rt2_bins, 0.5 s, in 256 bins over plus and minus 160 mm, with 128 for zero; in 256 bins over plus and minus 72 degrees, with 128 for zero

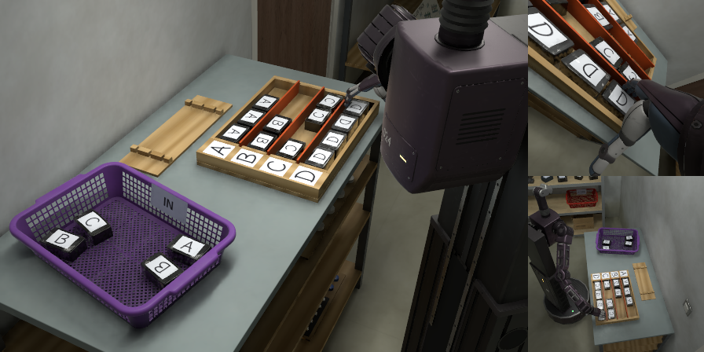R -126 -611 52, -12 9 -99, 74 -65 -15, 81, tips 13 -29 91, 18 108 91, 3 109 92, -11 109 90, -25 103 73. Base. Camera 516 708 924, -20 -77 -61, -97 25 1

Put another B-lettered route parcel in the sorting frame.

0 128 128 145 128 128 128 0 128 128 128 128 128 128 128 128 128 128 128 128 128 128 128 128 128 128
